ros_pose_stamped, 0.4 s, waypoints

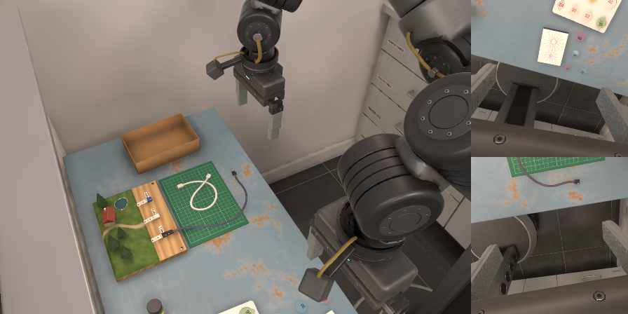R 337 -464 250, 0 0 -100, 0 -100 0, 110. L 452 -72 312, 0 0 -100, 0 -100 0, 110. Camera 677 57 807, -32 -59 -74, -87 50 -1
right_pose: {position: {x: 0.3375, y: -0.4641, z: 0.2499}, orientation: {x: -1.000, y: 0.000, z: 0.000, w: 0.000}}
right_gripper: {position: 0.1100}
left_pose: {position: {x: 0.4516, y: -0.0715, z: 0.3119}, orientation: {x: -1.000, y: 0.000, z: 0.000, w: 0.000}}
left_gripper: {position: 0.1100}

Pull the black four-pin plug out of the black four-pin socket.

right_pose: {position: {x: 0.3376, y: -0.4644, z: 0.2417}, orientation: {x: -1.000, y: 0.000, z: 0.000, w: 0.000}}
left_pose: {position: {x: 0.4518, y: -0.0717, z: 0.3037}, orientation: {x: -1.000, y: 0.000, z: 0.000, w: 0.000}}
